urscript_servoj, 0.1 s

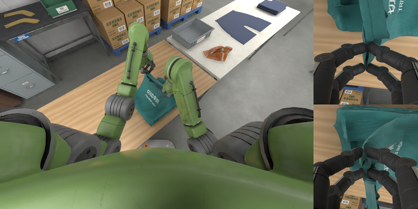R joints -25 -44 91 82 104 157 0, 410 -78 1058, 26 -2 -97, -65 73 -19, 0, tips 19 -10 144, 18 6 144, -18 8 144, -18 -7 144. L joints -15 4 75 43 59 -146 21, 567 62 1057, 16 -6 -99, -59 80 -14, 0, tips 18 9 145, 18 -6 143, -18 -8 144, -18 8 144. Torso joints 757. Base. Head 0 66. Camera 91 1 1580, 41 0 -91, 0 -100 0
servoj([-0.4407, -0.7609, 1.5927, 1.4295, 1.8115, 2.7403, -0.0003]) # right
rq_move(255) # right
set_thumb([0.019, -0.010, 0.144]) # right
set_index([0.018, 0.006, 0.144]) # right
set_middle([-0.018, 0.008, 0.144]) # right
set_ring([-0.018, -0.007, 0.144]) # right
servoj([-0.2673, 0.0664, 1.3033, 0.7512, 1.0314, -2.5428, 0.3621]) # left
rq_move(255) # left
set_thumb([0.018, 0.009, 0.145]) # left
set_index([0.018, -0.006, 0.143]) # left
set_middle([-0.018, -0.008, 0.144]) # left
set_ring([-0.018, 0.008, 0.144]) # left
set_torso([0.757])
set_base([0.000, 0.000, 0.0000])
set_head([0.0008, 1.1517])

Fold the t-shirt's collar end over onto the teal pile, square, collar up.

servoj([-0.4336, -0.7540, 1.5884, 1.4257, 1.8163, 2.7378, -0.0028]) # right
set_thumb([0.019, 0.011, 0.133]) # right
set_index([0.018, -0.025, 0.123]) # right
set_middle([-0.018, -0.023, 0.125]) # right
set_ring([-0.018, 0.024, 0.124]) # right
servoj([-0.2691, 0.0770, 1.2933, 0.7471, 1.0272, -2.5380, 0.3596]) # left
set_thumb([0.018, -0.013, 0.132]) # left
set_index([0.018, 0.023, 0.124]) # left
set_middle([-0.018, 0.024, 0.123]) # left
set_ring([-0.018, -0.024, 0.124]) # left
set_base([0.000, 0.000, 0.0001])
set_head([0.0018, 1.1496])
